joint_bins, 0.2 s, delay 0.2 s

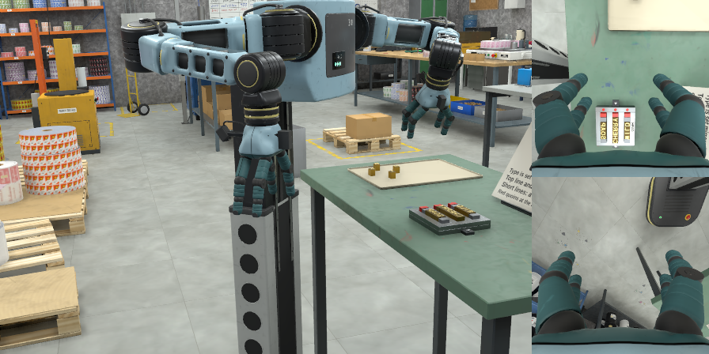R joints 91 147 -102 138 -99 82 82, 150 -481 1071, 0 0 -100, 0 100 0, 112, tips 19 -66 131, 19 66 131, -19 66 131, -19 -66 131. L joints 81 57 -96 135 90 -105 -57, 265 226 1077, -28 31 -91, 74 68 0, 83, tips 19 50 131, 19 -50 131, -19 -50 131, -19 50 131. Torso joints 857. Base. Camera 627 -1361 1369, -46 85 -25, 88 46 -4

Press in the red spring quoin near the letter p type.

128 128 128 128 128 128 128 255 128 128 128 128 128 128 128 128 128 128 128 128 128 128 128 128 128 128 128 186 128 128 128 128 128 128 128 128 128 128 128 128 128 128 128 128
